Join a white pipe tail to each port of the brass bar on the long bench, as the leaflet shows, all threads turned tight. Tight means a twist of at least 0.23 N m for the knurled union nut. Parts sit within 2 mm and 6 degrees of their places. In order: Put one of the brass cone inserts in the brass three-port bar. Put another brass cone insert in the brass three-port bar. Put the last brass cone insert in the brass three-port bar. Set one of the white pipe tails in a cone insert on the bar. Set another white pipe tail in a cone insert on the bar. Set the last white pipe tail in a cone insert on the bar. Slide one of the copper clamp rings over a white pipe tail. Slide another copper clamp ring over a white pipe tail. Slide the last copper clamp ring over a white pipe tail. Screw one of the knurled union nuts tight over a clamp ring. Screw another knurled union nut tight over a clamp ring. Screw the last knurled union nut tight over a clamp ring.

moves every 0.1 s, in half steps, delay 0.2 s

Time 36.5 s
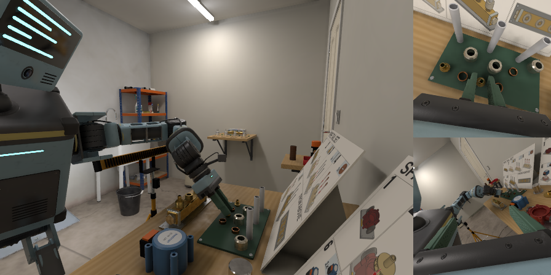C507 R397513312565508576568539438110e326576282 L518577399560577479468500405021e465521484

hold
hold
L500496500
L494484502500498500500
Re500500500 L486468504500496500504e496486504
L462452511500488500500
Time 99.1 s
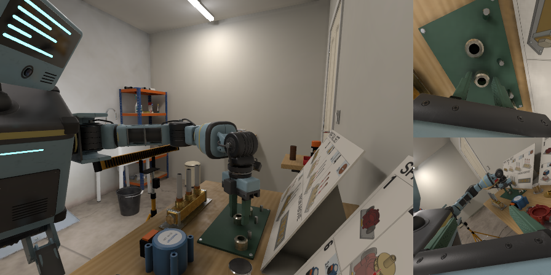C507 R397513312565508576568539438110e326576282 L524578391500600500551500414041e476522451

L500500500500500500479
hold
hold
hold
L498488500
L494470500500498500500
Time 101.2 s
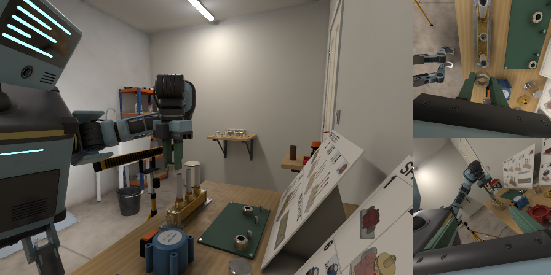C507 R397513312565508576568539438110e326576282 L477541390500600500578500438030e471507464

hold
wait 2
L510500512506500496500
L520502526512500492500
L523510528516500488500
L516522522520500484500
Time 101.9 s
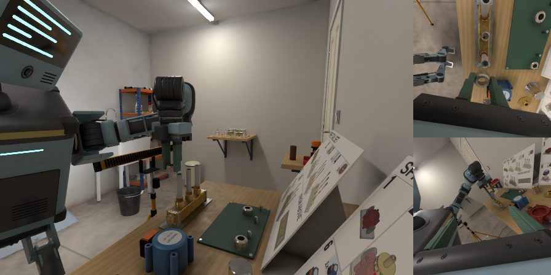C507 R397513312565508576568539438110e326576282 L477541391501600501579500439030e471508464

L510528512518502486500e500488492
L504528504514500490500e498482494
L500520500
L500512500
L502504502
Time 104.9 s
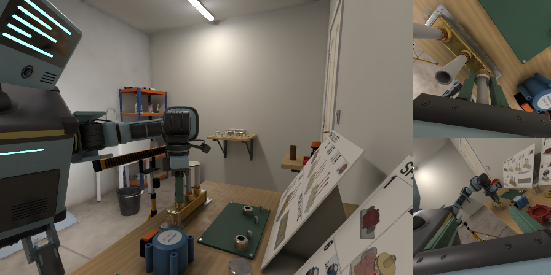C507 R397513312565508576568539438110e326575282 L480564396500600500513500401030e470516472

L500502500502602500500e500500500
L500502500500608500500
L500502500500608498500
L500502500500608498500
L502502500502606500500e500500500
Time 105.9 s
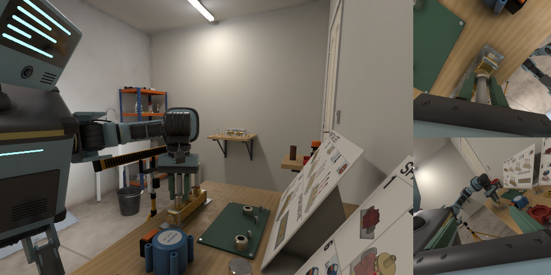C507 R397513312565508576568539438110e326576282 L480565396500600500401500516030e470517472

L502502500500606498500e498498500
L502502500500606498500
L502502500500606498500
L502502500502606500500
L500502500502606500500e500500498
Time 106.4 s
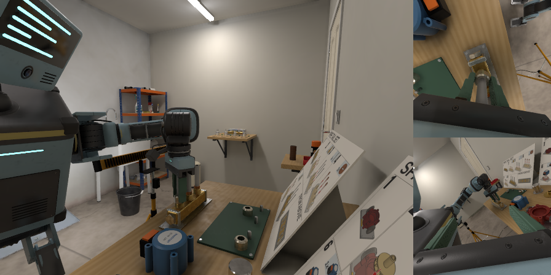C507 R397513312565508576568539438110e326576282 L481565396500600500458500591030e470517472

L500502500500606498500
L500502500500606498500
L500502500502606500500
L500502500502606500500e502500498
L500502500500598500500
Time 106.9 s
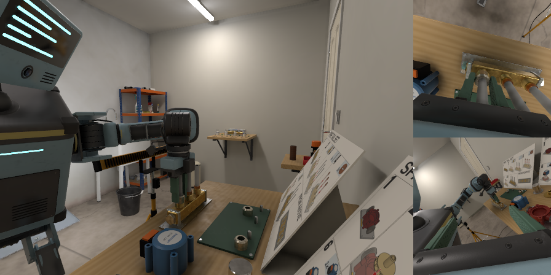C507 R397513312565508576568539438110e326576282 L481565396500600500552500586030e471518472

L500502500500562498500
L500502500500524498500
hold
hold
L500500500500500500510
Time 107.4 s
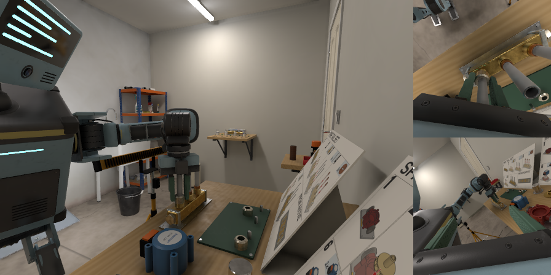C507 R397513312565508576568539438110e326575282 L480565396500600500594500535030e471519472

L500498500500492500509
L500498500500454500500
Re500502500 L500498500500414500500e500492498
L500500500500396500500
L500500500500392500500
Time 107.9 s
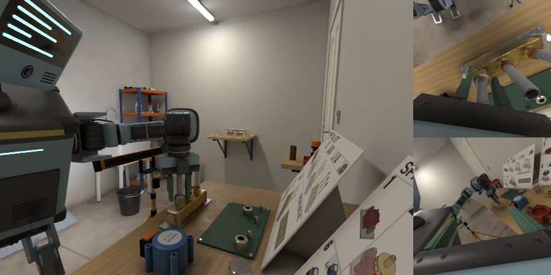C507 R397513312565508576568539438110e326575282 L481565396500600500588500547039e471519472

L500500500500390500500
L500500500498390500500e500494500
L500500500498392500500
L500500500498392500500
L500502500500390502500
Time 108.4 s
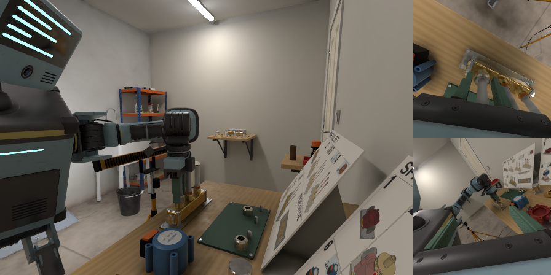C507 R397513312565508576568539438110e325575282 L481565396500600500509500600039e471518471

Re500500498 L500500500500390502500e500494500
L500500500500390500500
L500498500498390500500
L500500500498392500500
Re500500498 L500500500500392500500e500494500
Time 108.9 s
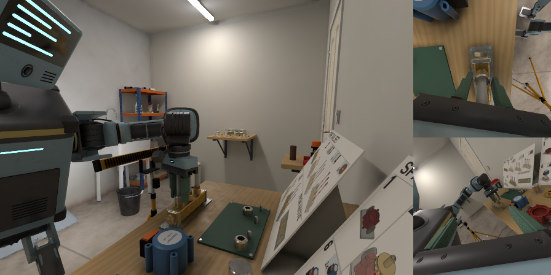C507 R397513312565508576568539438110e325575282 L481565396500600500421500561039e471517471

L500500500500390500500
L500498500500390500500
L500500500500392500500
L500500500498392500500e498494500
L500500500498390500500
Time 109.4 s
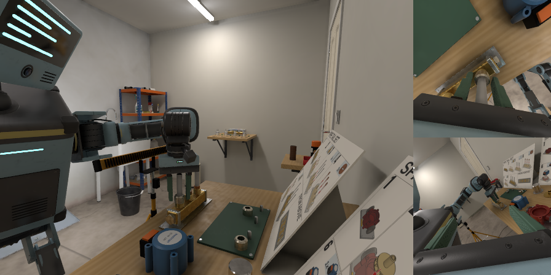C507 R397513312565508576568539438110e325575282 L480565396500600500406500465039e470516472

L500500500500390500500
L500502500500392502500
L500500500500392500500e498492500
L500500500500390500500
L500498500500390500500
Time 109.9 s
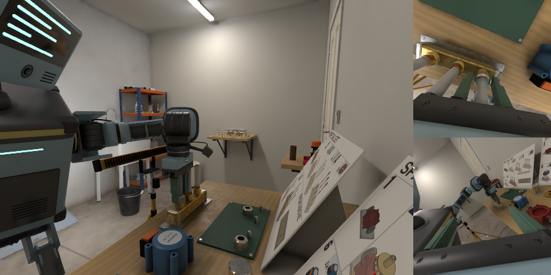C507 R397513312565508576568539438110e325575282 L480565396500600500479500402039e470516472

L500500500498390500500
L500500500498390500500e498496504
L500500500500392500500
L500500500500400502500
L500502500500436502500
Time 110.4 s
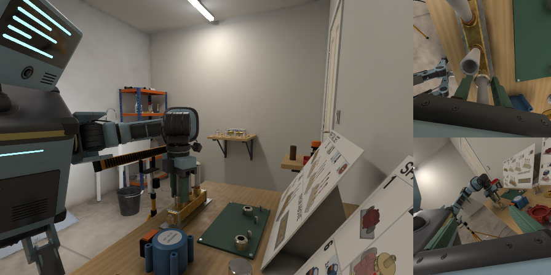C507 R397513312565508576568539438110e326575281 L481565396500600500572500431039e470515472

L500500500500474500500
hold
hold
L500500500500502500481
hold
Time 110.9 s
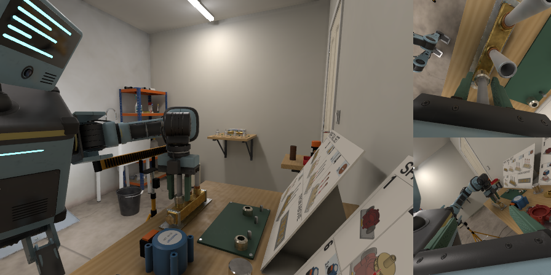C507 R397513312565508576568539438110e325575281 L480565396500600500596500473039e470515472

hold
hold
hold
hold
L500500500500508500500
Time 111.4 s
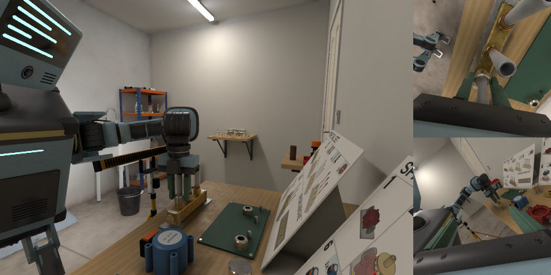C507 R397513312565508576568539438110e325575281 L480565396500600500596500472030e470515472

L500500500500544500500
L500500500500584500500e500498498
L500500500500606500500
L500500500500610500500
L500500500500610498500e500500498
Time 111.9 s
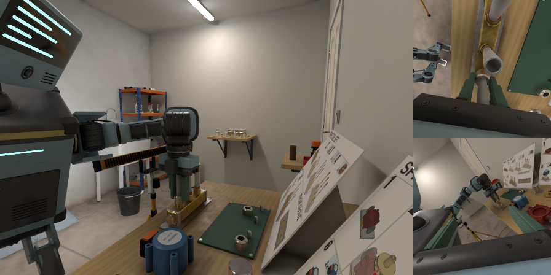C507 R397513312565508576568539438110e325575281 L480565396500600500583500444029e470515472

L500500500500610498500
L500500500500610500500
L500500500500608500500
L500500500500608498500e500500498
L500500500500610498500
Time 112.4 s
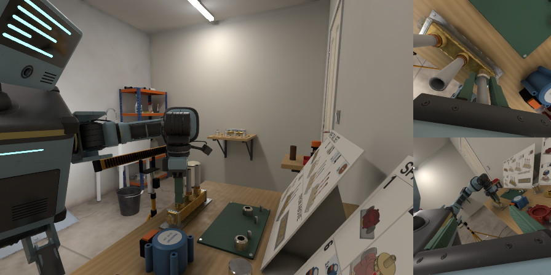C507 R397513312565508576568539438110e325575282 L480565396500600500496500400029e470516472

L500500500500610498500
L500500500502610498500e500500498
L500500500502610498500
L500500500500610498500
L500500500500610498500e500500498
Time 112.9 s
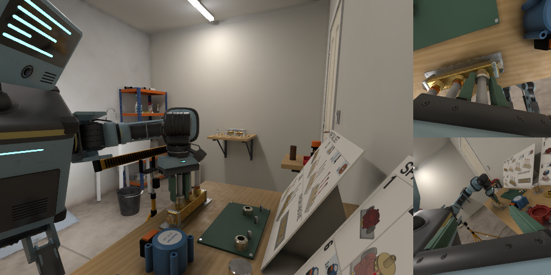C507 R397513312565508576568539438110e325575282 L480565396500600500413500450029e470516472

L500500498502610498500
L500500498500610498500
L500500500500604498500
L500500500500580498500e498498500
L500500500500552500500
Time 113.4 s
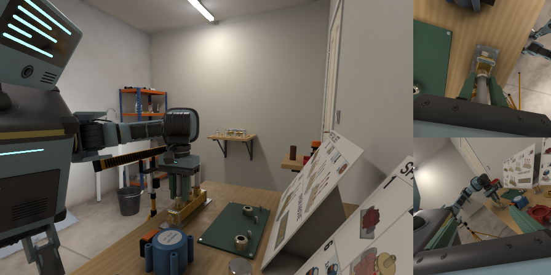C507 R397513313565508576568539438110e325575282 L481565396500600500412500547029e470517471

L500500500500538500500
L500500500500536498500
L500500500500536500500
L500500500500536500500
L500500500500536498500
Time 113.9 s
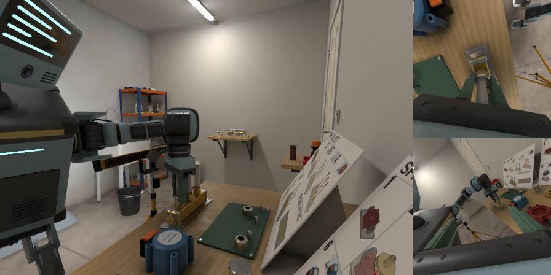C507 R397513312565508576568539438110e325575282 L481565396500600500447500585029e470517471

L500500500500536500500
L500500500500536500500
L500500500500536500500
Re500500498 L500500500500536500500e500494500
L500500500500540500500
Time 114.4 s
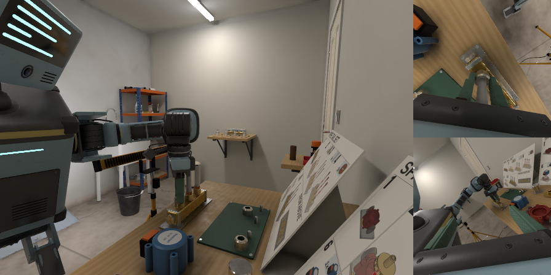C507 R397513312565508576568539438110e325575282 L481565396500600500479500598029e471518471

L500500500500566500500
L500500500500594500500
L500500500500606498500
L500500500500608498500e502500500
L500500500500610500500
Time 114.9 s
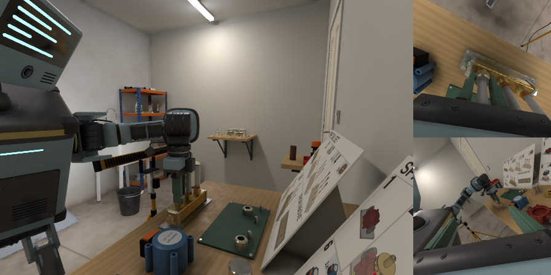C507 R397513312565508576568539438110e325575281 L481565396500600500533500594029e471518471

L500500500500602500500
L500500500500564498500
L500500500500524498500
hold
hold
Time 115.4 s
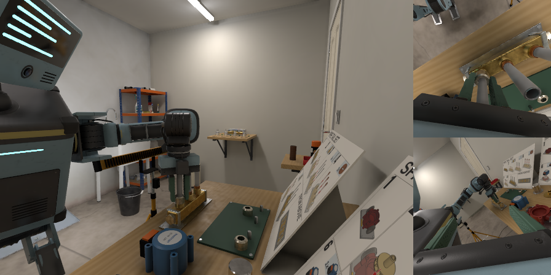C507 R397513312565508576568539438110e325575282 L481565396500600500593500536029e471519472

L500500500500500500510
hold
hold
hold
L500500500500492498500
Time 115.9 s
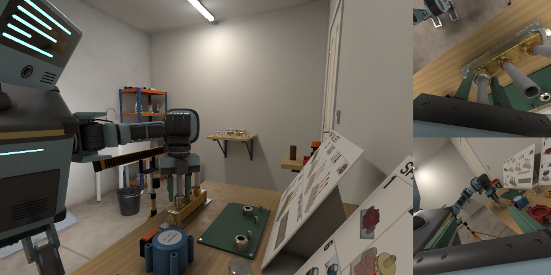C507 R397513312565508576568539438110e325575282 L480565396499600500594501534039e471519472

L500500500500456500500e500492500
Re504504502 L500500500500416500500
L500500500500394500500
L500502500500390502500e502498500
L500498500500390500500
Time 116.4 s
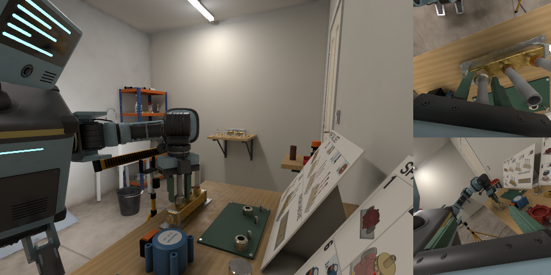C507 R397513312565508576568539438110e325575282 L481565396500600500579500561039e471518472

L500500500500390500500
Re500500498 L500500500498392500500e498496502
L500500500498392500500
L500500500500390500500
L500500500500390502500
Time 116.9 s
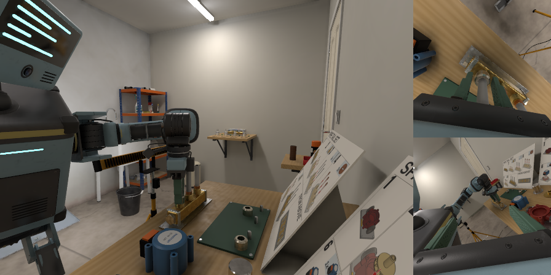C507 R397513312565508576568539438110e326575282 L481565396500600500490500599039e471517471

Re500502500 L500500500498390500500e498494502
L500500500498390500500
L500500500500390500500
L500500500500392500500
L500500500500392500500e498494502
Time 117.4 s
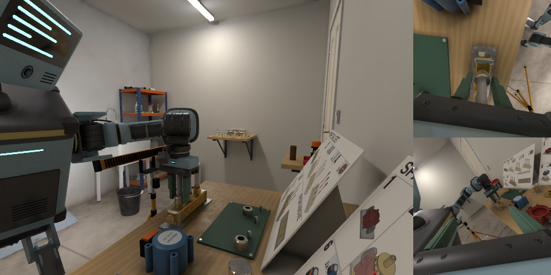C507 R397513312565508576568539438110e326576282 L480565396500600500410500544039e470517472

L500500500498390500500
L500498500498390500500
L500500500500390500500
L500500500500390502500e500496498
L500500500500392500500
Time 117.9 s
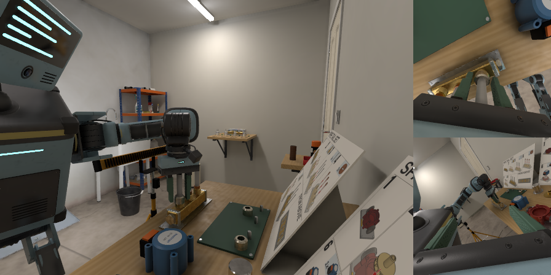C507 R397513312565508576568539438110e326576282 L480565396500600500415500447039e470516472

L500500500500392500500
L500502500500390500500e498494502
L500500500498390500500
L500498500498390500500
L500498500500390500500
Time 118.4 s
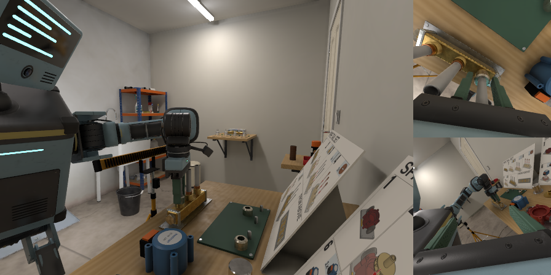C507 R397513312565508576568539438110e326576282 L481565396500600500499500400039e470516471

L500502500500390502500e500494498
L500500500500392502500
L500500500500398500500
L500500500500436500500
L500500500500476500500
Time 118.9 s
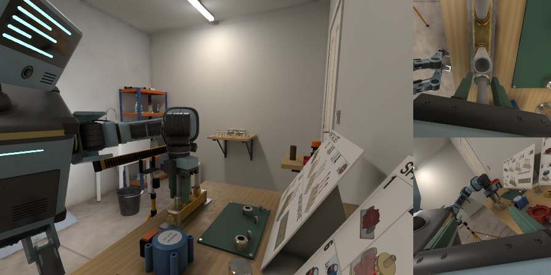C507 R397513312565508576568539438110e326575282 L481565396500600500584500446039e470515472

hold
hold
L500500500500502500481
hold
hold
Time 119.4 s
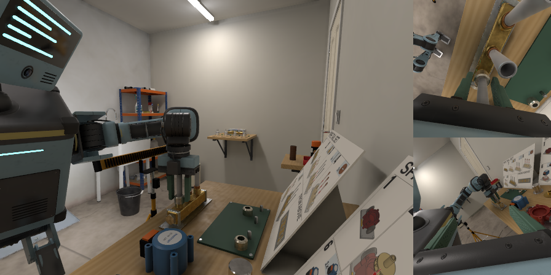C507 R397513312565508576568539438110e326576282 L480565396500600500596500473039e470515471

hold
L500500500500506500500
L500500500500544500500
L500500500500586500500e500500500
L500500500500606500500
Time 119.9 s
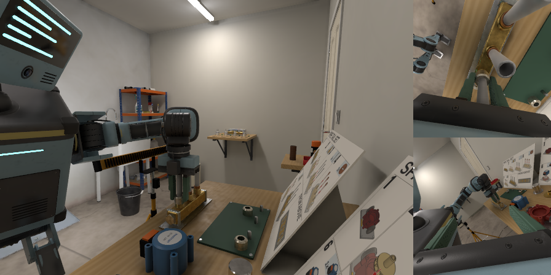C507 R397513312565508576568539438110e326576282 L480565396500600500594500467029e470515471

L500500500500608500500
L500500500500608500500e500502500
L500500500500610498500
L500500500500610498500
L500500500500610500500e498498502
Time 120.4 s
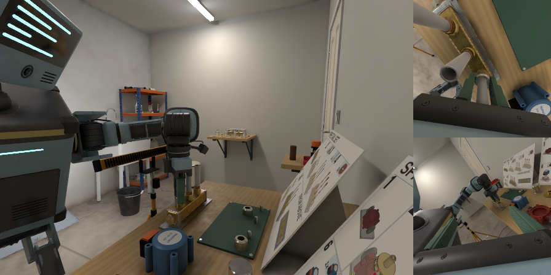C507 R397513312565508576568539438110e326575282 L480565396500600500527500404029e470516472

L500500500500610500500
L500500500500610500500
L500500500500610500500
L500500500500608498500e500498498
L500500500500608498500
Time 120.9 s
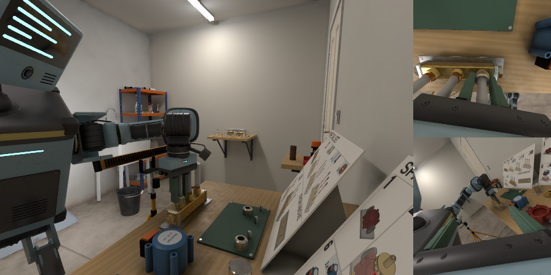C507 R397513313565508576568539438110e326576281 L480565396500600500432500427029e470516472

L500500500502610498500
L500500500502610498500
L500500498500604498500
L500500498500580498500e498496500
L500500500500554498500
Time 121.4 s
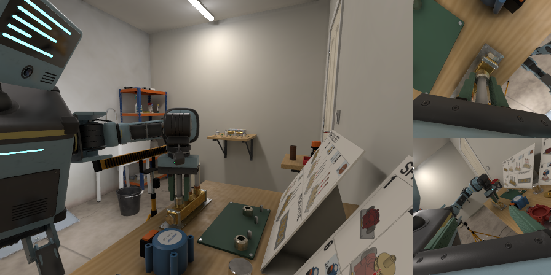C507 R397513312565508576568539438110e326576282 L480565396500600500402500517029e470517472

L500500500500540500500
L500500500500536500500
L500500500500536500500
L500500498500536500500
L500500500500536500500
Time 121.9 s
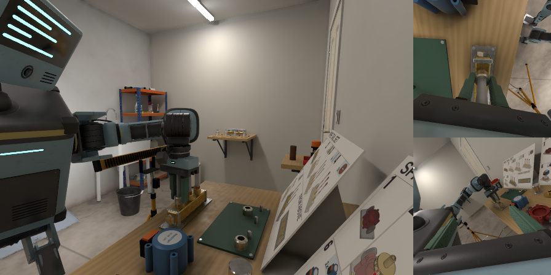C507 R397513312565508576568539438110e326576282 L481565396500600500420500560029e471517471

L500500500500536500500
L500500500500536500500
L500500500500534500500
L500500500500534500500
L500500500500540500500e498498500
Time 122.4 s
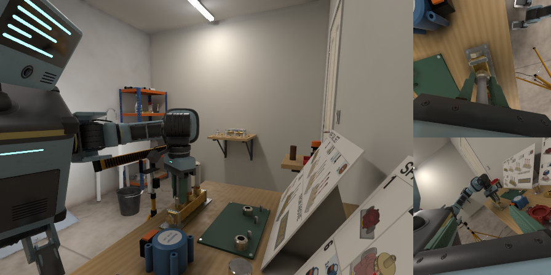C507 R397513312565508576568539438110e326575282 L481565396500600500445500583029e471518471

L500500500500566500500
L500500500500594500500
L500500500500606500500e502500500
L500500500500608500500
L500500500500610498500
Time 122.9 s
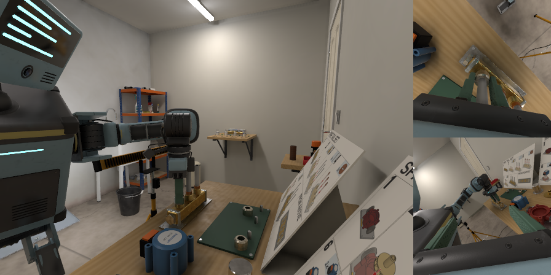C507 R397513312565508576568539438110e326575282 L481566396500600500503500600029e471518471

Re500500498 L500500500500610498500e500498500
L500500500500610500500
L500500500502602500500
L500500500502564498500
L500500500500524498500
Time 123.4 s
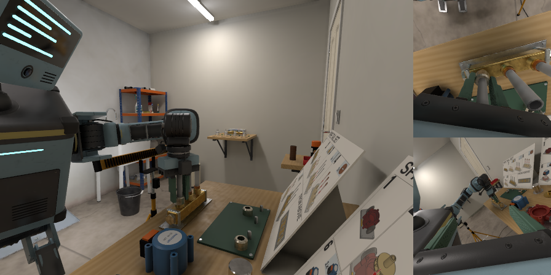C507 R397513312565508576568539438110e325575282 L481566396500600500586501552029e471518472

hold
hold
L500500500500500500510
hold
hold
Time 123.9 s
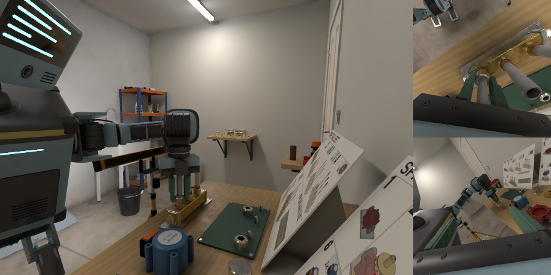C507 R397513312565508576568539438110e325575282 L481566396500600500594500534029e471519472

hold
L500500500500492500500
L500500500500456500500
L500500500500416500500e500494500
L500500500500394500500
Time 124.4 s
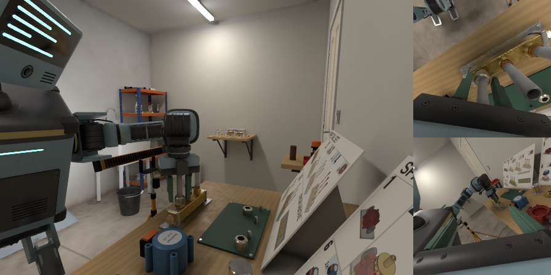C507 R397513312565508576568539438110e325575282 L480566396500600500592500540039e471519472

L500500500500390500500
L500502500500390500500
Re500500498 L500500500500392500500e500494500
L500500500498392500500
L500498500498390500500
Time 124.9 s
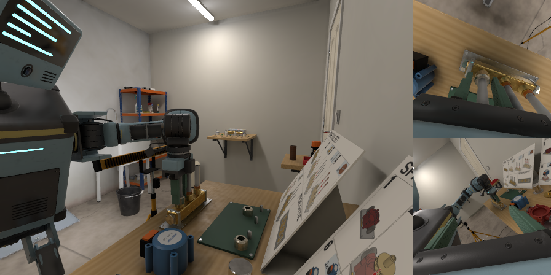C507 R397513312565508576568539438110e325575282 L481566396500600500520500598039e471518471

L500500500498390502500
Re500500498 L500500500500390502500e500494500
L500500500500390500500
L500498500500392500500
L500500500500392500500
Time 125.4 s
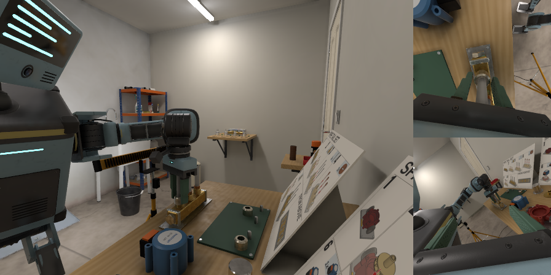C507 R397513312565508576568539438110e325575282 L481566396500600500427500569039e470517472

L500502500500390500500e498496500
L500500500498390500500
L500498500498390500500
L500500500500390500500e498494502
L500502500500392500500
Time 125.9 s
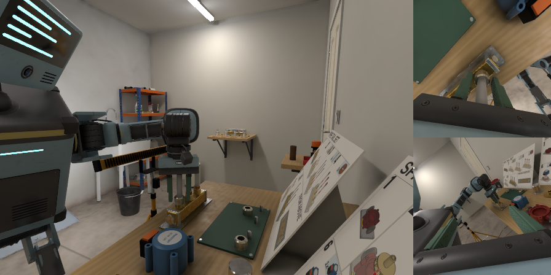C507 R397513312565508576568539438110e325575281 L480565396500600500403500475039e470517472

L500500500500392500500
L500500500500390500500
L500500500500390500500e500494498
L500500500500392500500
L500500500498392500500
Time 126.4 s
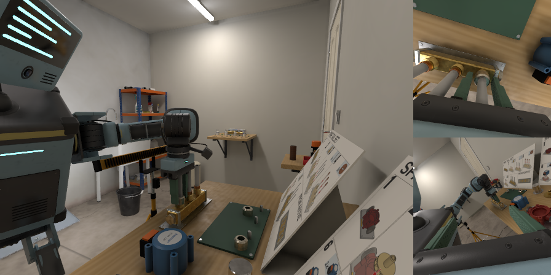C507 R397513313565508576568539438110e325575281 L480566396500600500470500405039e470516472

L500500500498390500500
L500500500500390500500e498492502
L500500500500390502500
L500498500498390502500
L500500500498398500500
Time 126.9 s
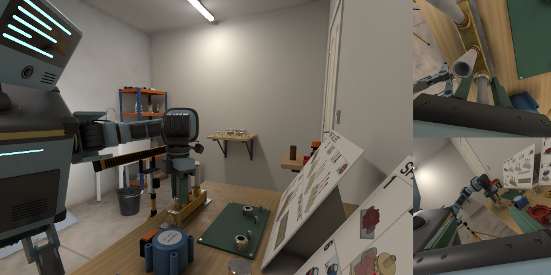C507 R397513313565508576568539438110e325575281 L480566396500600500564500424039e470515472

L500500500500436500500
hold
hold
L500500500500500500500
hold
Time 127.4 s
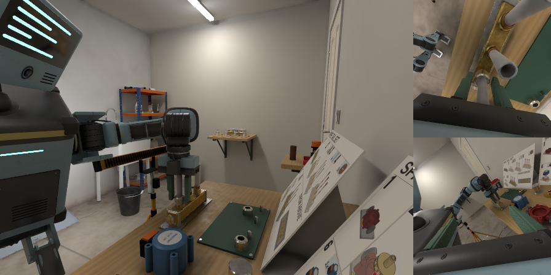C507 R397513312565508576568539438110e325575281 L480565396500600500596500472039e470515472

L500502500500500500481
hold
L500500500
hold
L500500500500508500500
L500500500500546500500
L500500500500588500500e500498498
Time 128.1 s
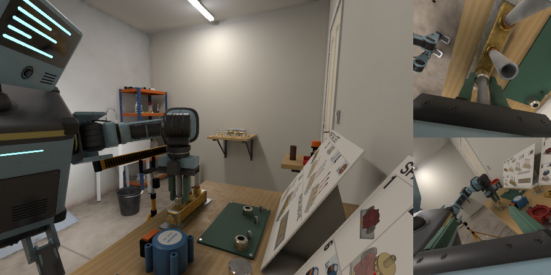C507 R397513312565508576568539438110e325575281 L480566396500600500596500472030e470515472

L500500500500608500500
L500500500502612500500
L500500500502612498500e500498500
L500500500500612498500
L500500500500612500500
